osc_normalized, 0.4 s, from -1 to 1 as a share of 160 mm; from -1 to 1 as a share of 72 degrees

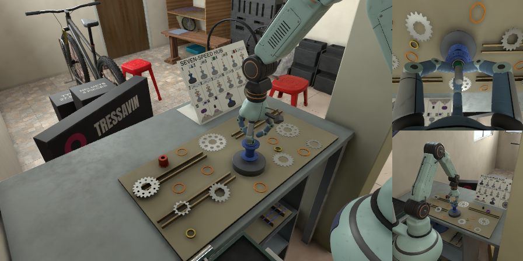R 431 2 957, 0 0 -100, 52 86 0, 26, tips 0 -21 132, 18 10 132, -18 10 132. Base. Camera -4 570 1490, 65 -50 -58, -63 -77 -4

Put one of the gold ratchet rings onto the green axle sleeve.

[-0.070, 0.291, 0.194, 0.000, -0.003, 0.039, 0.54, 0.000, -0.018, -0.002, 0.018, 0.012, 0.000, -0.018, 0.012, 0.000, 0.000, 0.000, 0.000]
